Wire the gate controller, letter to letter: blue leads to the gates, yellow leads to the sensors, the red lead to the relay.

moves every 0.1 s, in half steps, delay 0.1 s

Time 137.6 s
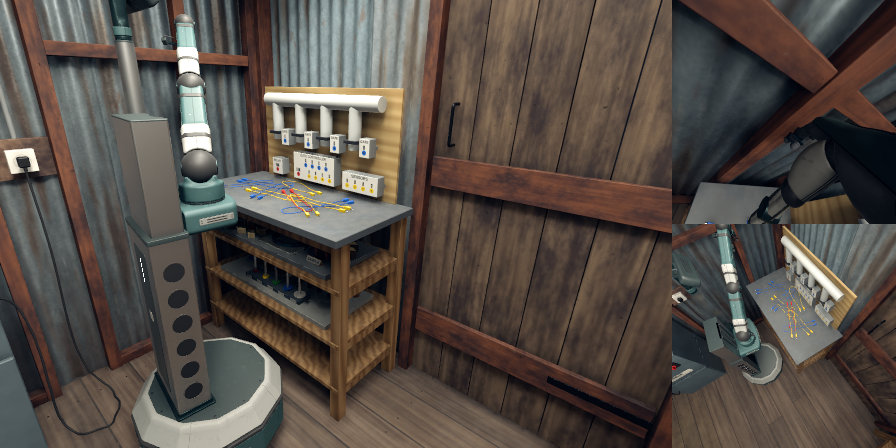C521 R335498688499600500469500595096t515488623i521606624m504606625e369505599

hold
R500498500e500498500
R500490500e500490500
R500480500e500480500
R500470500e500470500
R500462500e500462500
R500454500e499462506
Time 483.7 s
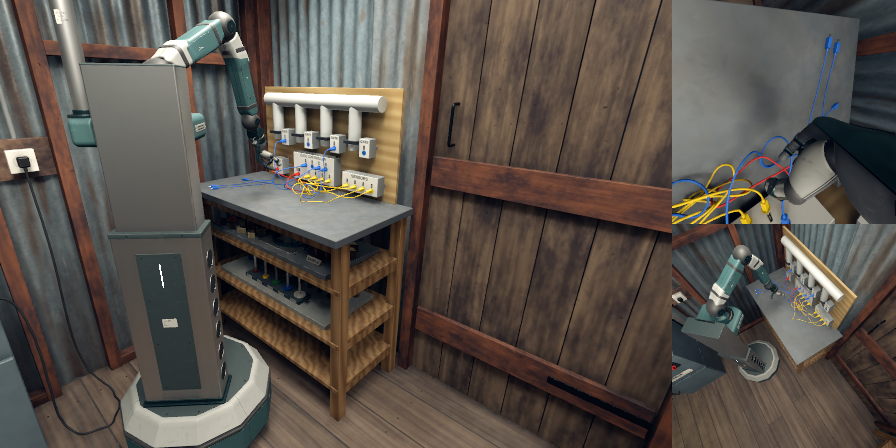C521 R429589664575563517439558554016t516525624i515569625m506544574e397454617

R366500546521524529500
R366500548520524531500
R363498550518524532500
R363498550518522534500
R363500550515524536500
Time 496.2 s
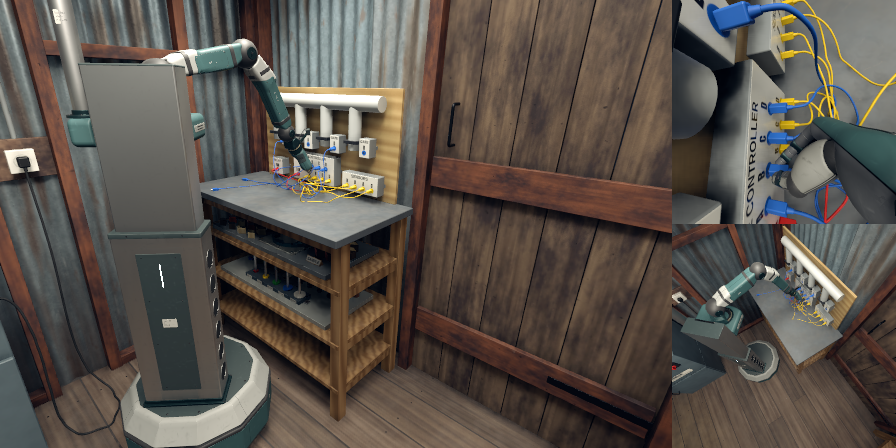C521 R471593684519542589537581454000t511537623i516557626m506545563e416476615

R504496521
R505496524
hold
R506494522
hold
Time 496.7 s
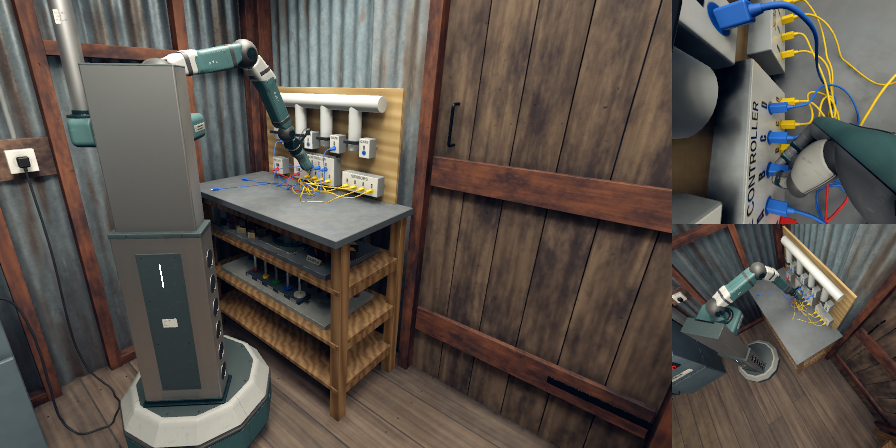C521 R471593684519542589537581454000t511537623i516557626m506545563e416476615

hold
R506492522
R506490522
R507490524
R509490526
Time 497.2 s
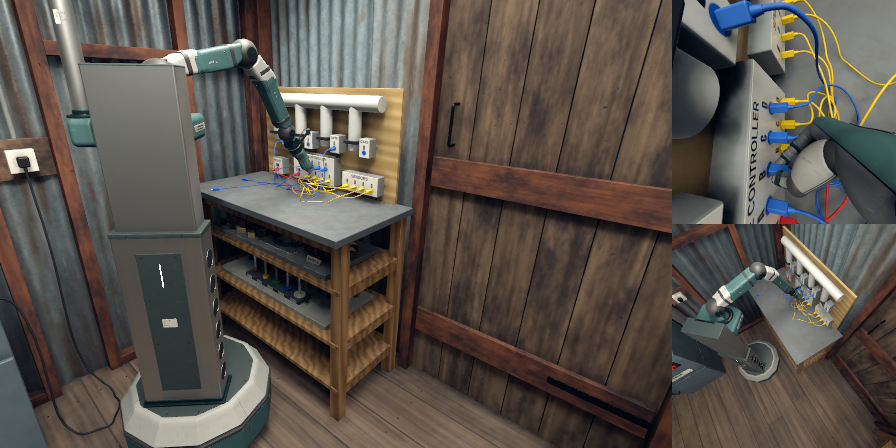C521 R471593684519542589537581454000t511537623i516558626m506545563e416476615

R509490526
hold
R509490526503496496500
hold
R507492524t507529487
R505494517502498498500t506520492i505475488m500500502
R504496511500500500500t504502498i501494496m500498507
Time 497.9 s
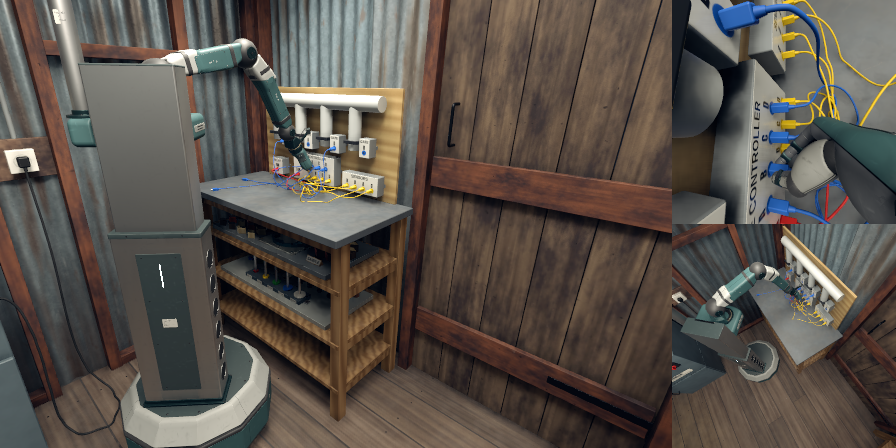C521 R471593684518543589537581453000t511537623i516558626m506545563e416475615

R501498506t504490501i500508499m500499507
R500498502t504488501i500510499m500500504
R498496491t503488502i500510500m500500502
R494492480500500500500t500495501i499509500m500500502
R483486462i499509500m500500502
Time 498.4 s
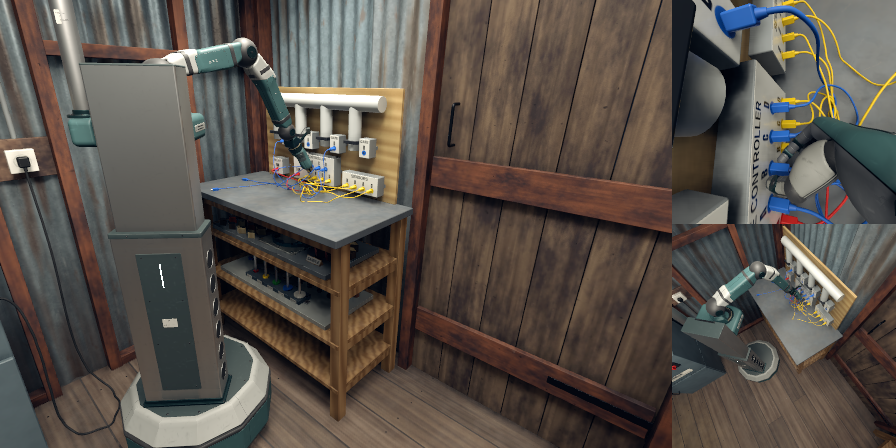C521 R471592684519543588536581453015t516525624i516566625m506544571e415473614

R468478445498498498500m500500502
R443478439495488493500i500504501m500500502
R420484443492480490500i500499501
R398492449490470488500i500496501m500500501
R386494456489462485500i500495500
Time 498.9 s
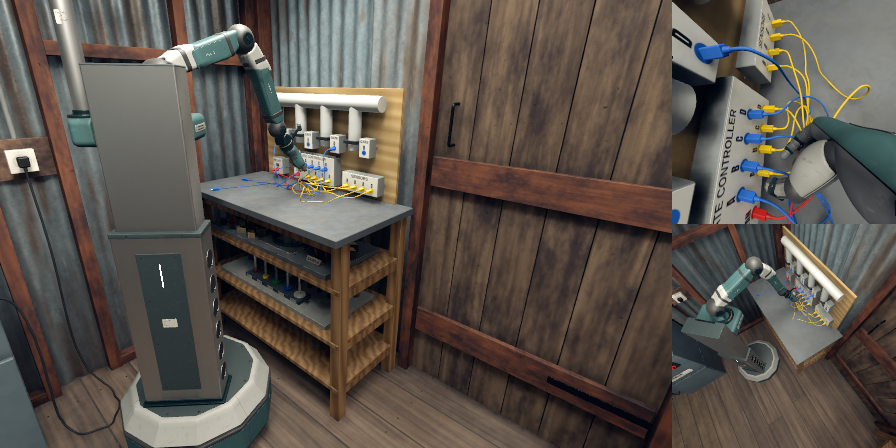C521 R457588670512546588545577454018t515525625i515573626m506544574e412461611

R389494475488456481500
R400496498486450479500
R419498526484444476500
R431498547483438474500
R439496561484436470500
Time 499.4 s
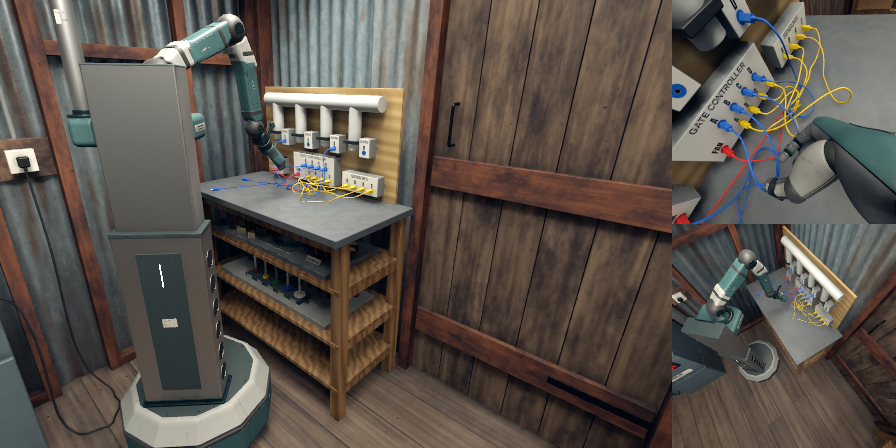C521 R431587668484557581575560473016t515525625i515569626m506544574e403456615

R438496565484434470500
R437496567484434468500
R437496567486436469500
R437496567486436467500
R436498564486436467500
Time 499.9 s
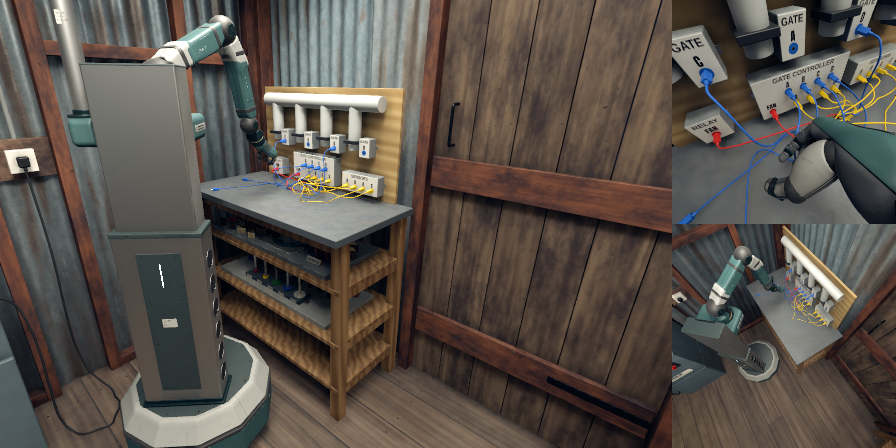C521 R414587683462575554593534517016t515525625i515569626m506544574e393457620

R434498564488434467500
R433498566489436465500
R435500566491436465500
R437508567493440466500
R443530570494446470500
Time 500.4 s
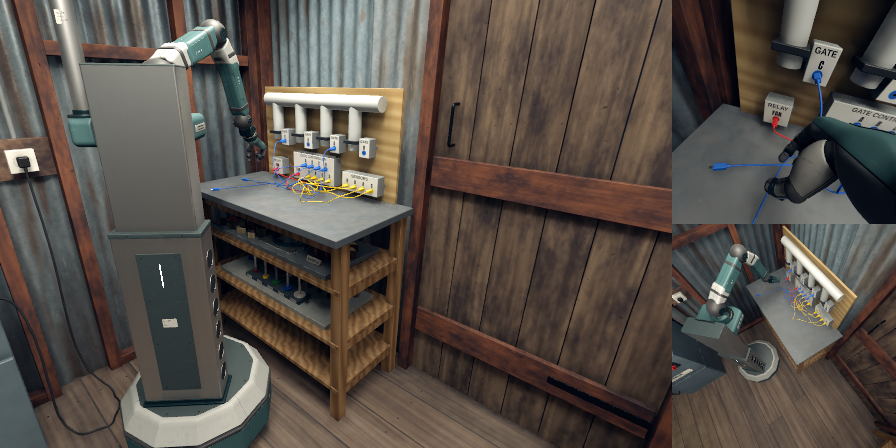C521 R398588699466591523574511566016t515525625i515569626m506544574e383461626

R452550576495452474500
R462570576496462479500
R471576570499470484500
R483564552500480488500
R489542533502488492500
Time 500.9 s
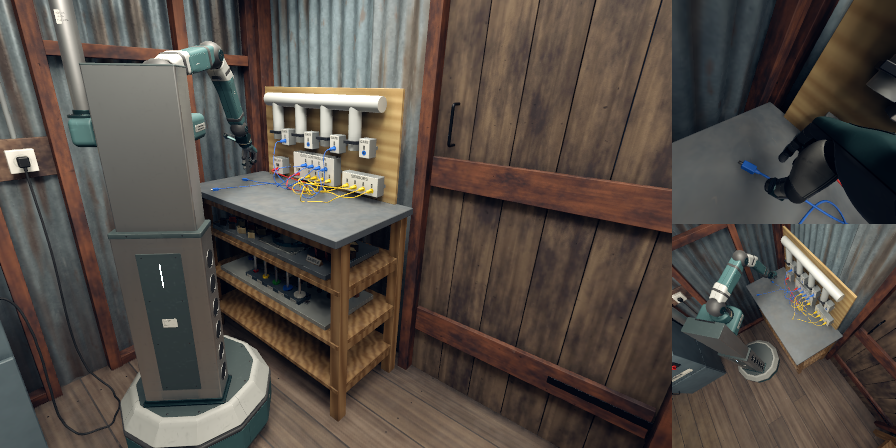C521 R388603717480598509546501589016t515525625i515569626m506544574e378482635

R497520516
R499506504
R500500500500500500500
hold
hold
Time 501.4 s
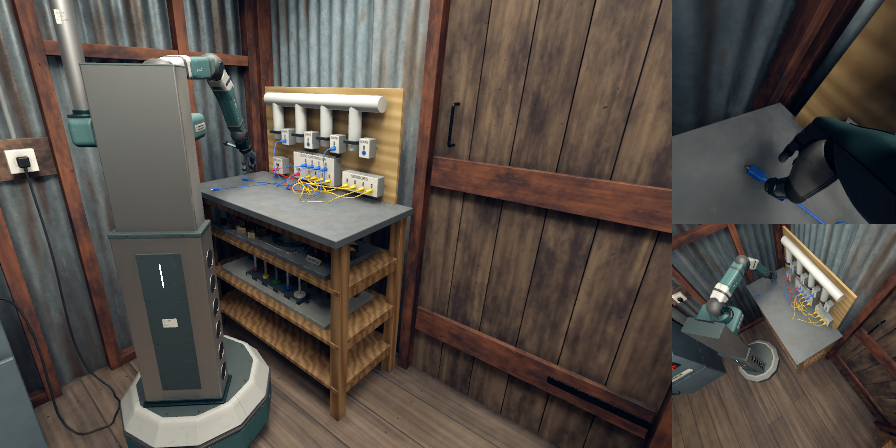C521 R387607720482598508543500590016t515525625i515569626m506544574e377486635

R495510503
R489522506500498500500
R482538507500496500500
R480546506500496500500
R487538505
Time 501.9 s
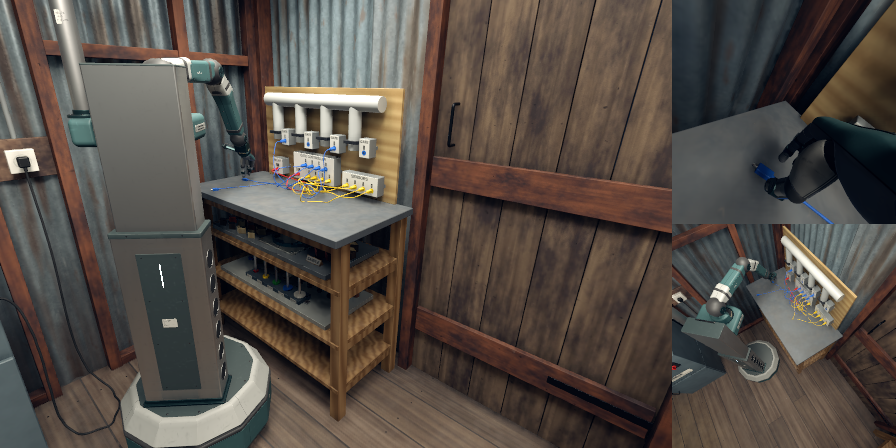C521 R384614721482598508541500591016t515525625i515569626m506544574e376493636

R495524503
R500510500
hold
R500500500
hold
Rt500506500i500494500
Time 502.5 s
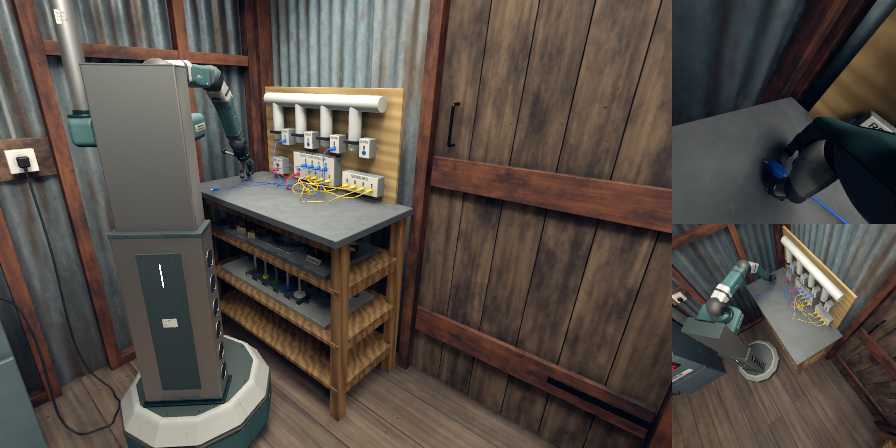C521 R383617722482598508541500591016t515525625i515569626m506544574e376497637

hold
Rt500506500i500494500
Rt500505500i501493500
Rt500505500i501494500
Rt500505500i501493500
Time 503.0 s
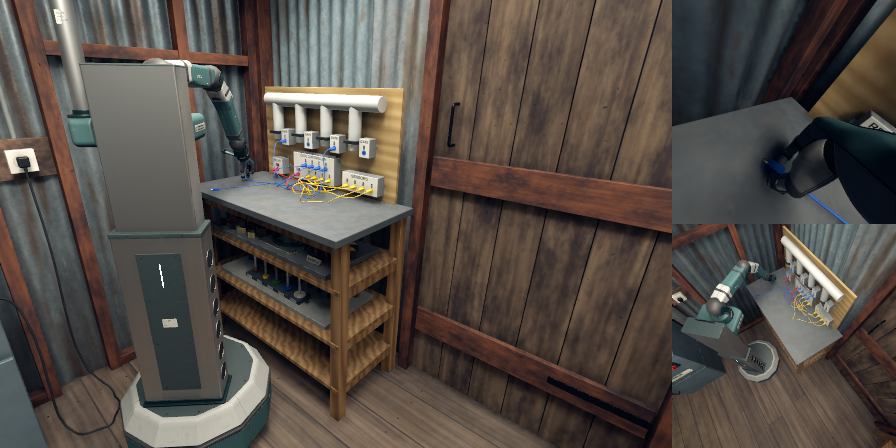C521 R383617722482598508541500591004t515533625i516559626m506544574e376497637

Rt500502499
Rt500505498i501495498m500500499
Rm500500497
R502502500503506505500
R504500501508516512500m500500497
